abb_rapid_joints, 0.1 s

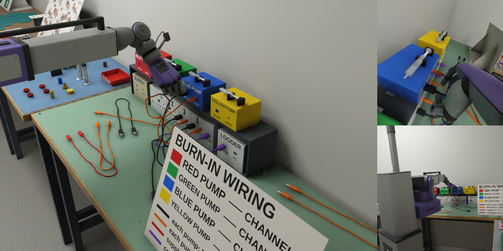R joints -32 87 242 -36 -76 112, 779 327 977, 29 21 -93, 39 -92 -8, 7, tips 17 29 104, 18 67 105, 6 36 87, -9 32 78, -18 32 70. Torso joints 704. Base. Camera 596 -807 1530, 16 84 -51, 98 -20 -1
MoveAbsJ [-31.8,87.3,242.2,-36.1,-76.5,112.0], vmax, fine, tool0;
g_MoveTo 7.4;
Set_thumb [17.1,28.9,104.0];
Set_index [17.6,67.1,104.8];
Set_middle [6.3,35.7,86.5];
Set_ring [-8.7,31.5,78.1];
Set_little [-18.5,32.3,70.1];
Set_torso [703.7];
Set_base [0.0,0.0,0.0];

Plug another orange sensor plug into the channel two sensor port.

MoveAbsJ [-30.4,88.9,199.7,-35.0,-77.5,102.6], vmax, fine, tool0;
g_MoveTo 6.7;
Set_thumb [17.1,30.0,104.0];
Set_index [17.6,66.8,104.7];
Set_middle [6.0,35.8,86.2];
Set_ring [-8.7,31.5,77.5];
Set_little [-18.2,32.3,70.2];
Set_base [0.1,0.1,0.0];
